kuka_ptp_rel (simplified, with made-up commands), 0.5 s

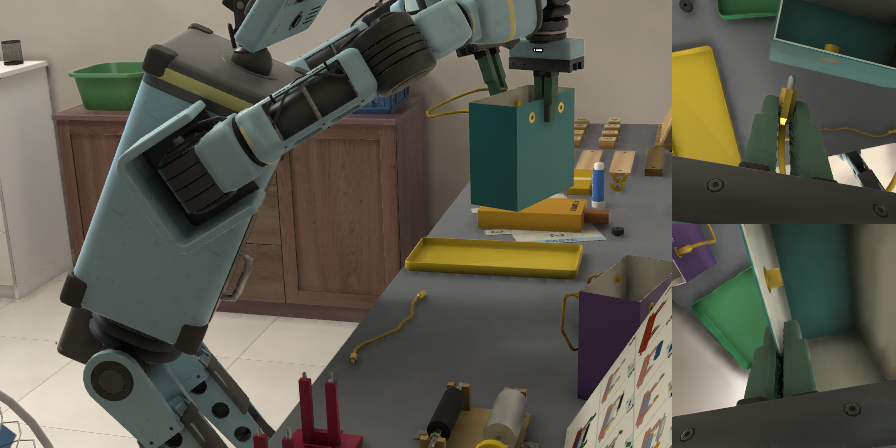R joints 146 2 -106 45 -59 101 -10, 592 -50 376, 1 0 -100, -79 61 0, 3. L joints 140 29 -82 91 -77 91 -151, 527 89 394, 27 -21 -94, -60 -80 0, 10. Torso joints 416. Base. Camera 388 -1720 714, -8 95 -29, 100 7 -5

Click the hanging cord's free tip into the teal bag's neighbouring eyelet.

R: GRIP(0.3)
L: PTP_REL {A1 -0.98, A2 -2.79, A3 -0.25, A4 0.69, A5 -1.30, A6 -1.72, A7 2.09}
L: GRIP(0.4)
